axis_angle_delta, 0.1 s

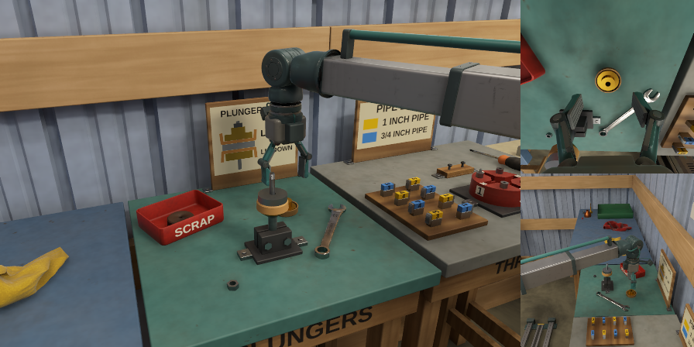R 422 -753 75, 0 0 -100, -100 -7 0, 76. Camera 743 -51 401, -33 -87 -38, -93 36 -2

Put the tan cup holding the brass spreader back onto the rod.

position: -0.2 -0.3 -2.0; rotation: -0.94 0.33 0.10 0.2
